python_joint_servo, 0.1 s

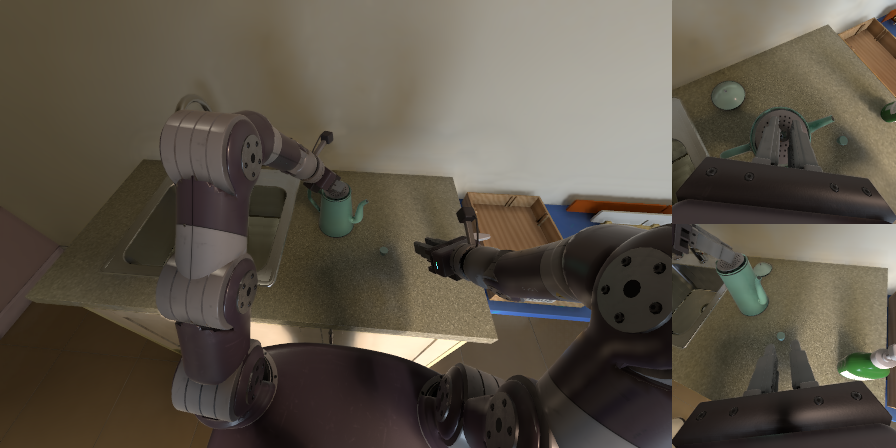R joints 14 -13 25 141 108 33 35, 387 -152 189, 64 37 -67, 50 -87 0, 21. L joints -2 29 1 104 64 26 88, 576 83 183, 49 -41 -77, -64 -77 1, 17. Torso joints 749. Base. Camera 18 10 708, 61 8 -78, 13 -99 0
right.servo_j([0.250, -0.221, 0.439, 2.454, 1.892, 0.580, 0.615])
right.gripper.move(0.021)
left.servo_j([-0.036, 0.511, 0.012, 1.824, 1.113, 0.453, 1.543])
left.gripper.move(0.017)
torso.move(0.749)
base.move(0.000, 0.000, 0.000)

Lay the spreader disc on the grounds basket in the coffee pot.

left.servo_j([-0.034, 0.520, 0.037, 1.820, 1.174, 0.438, 1.474])
left.gripper.move(0.000)
